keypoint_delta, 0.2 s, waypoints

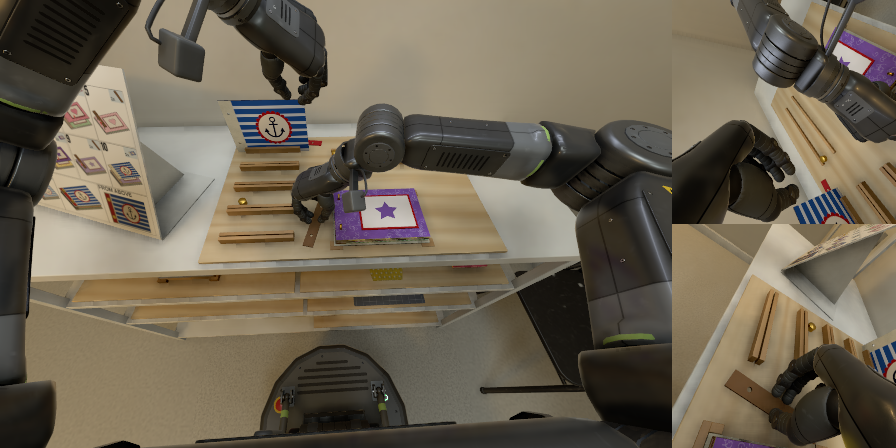R -42 387 286, 0 100 0, -98 0 20, 9, tips 15 36 124, 24 59 125, 6 60 125, -10 40 63, -21 39 57. L -65 175 375, -18 82 54, -98 -16 -9, 10, tips 15 -35 124, 21 -59 126, 4 -59 125, -12 -60 122, -28 -62 109. Base. Head -3 47. Camera 1271, 1 82 57, 100 -1 0

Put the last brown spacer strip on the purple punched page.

R501491500491500502508500498t501505499i500499500m500498499r500500498l500500498 L500500500495499500504501500t500500500i500501499m500500500r500500500l500500500 B500500500
